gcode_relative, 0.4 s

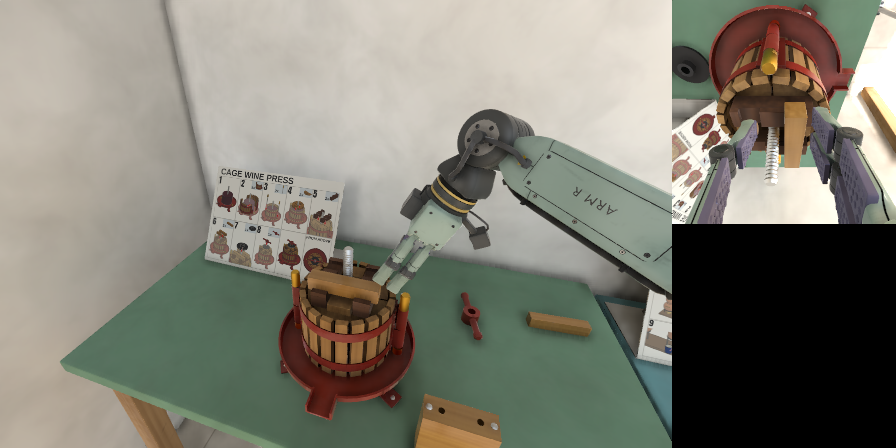R 673 61 283, 0 43 -90, -100 1 1, 52. Base. Camera 242 27 616, 82 26 -51, 30 -95 0

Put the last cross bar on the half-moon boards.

G91 G1 X53.7 Y-76.3 Z-38.5 A-9.2 B-0.2 C0.9 S52.5
